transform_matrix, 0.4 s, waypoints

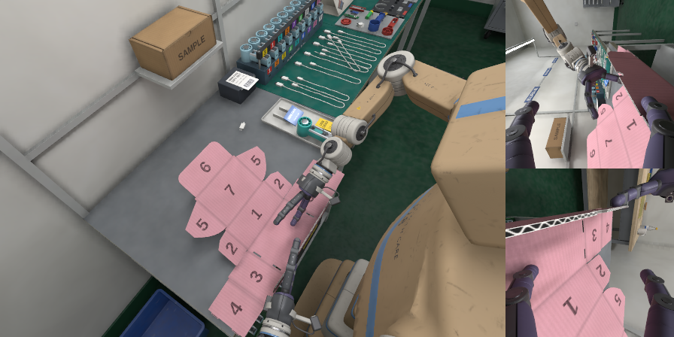R 347 -3 880, 15 85 -50, 8 50 86, 126, tips 0 -74 146, 0 74 147. L 268 97 952, 27 -96 -4, -2 3 -100, 126, tips 0 75 146, 0 -74 147. Base. Camera 179 316 1644, 37 -45 -81, -82 -56 -7
right matrix: -0.986 0.085 0.147 0.347 0.170 0.496 0.852 -0.003 -0.001 0.864 -0.503 0.880; gripper: 0.126; thumb: 0.000 -0.074 0.146; index: 0.000 0.074 0.147
left matrix: -0.962 -0.017 0.273 0.268 -0.274 0.033 -0.961 0.097 0.007 -0.999 -0.037 0.952; gripper: 0.126; thumb: 0.000 0.075 0.146; index: 0.000 -0.074 0.147
base: 0.000 0.000 0.000

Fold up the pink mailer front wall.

right matrix: -0.985 0.085 0.147 0.346 0.170 0.491 0.854 -0.004 0.001 0.867 -0.498 0.871; thumb: 0.000 -0.094 0.135
left matrix: -0.966 -0.009 0.257 0.289 -0.257 0.033 -0.966 0.100 0.000 -0.999 -0.034 0.949; thumb: 0.000 0.070 0.148
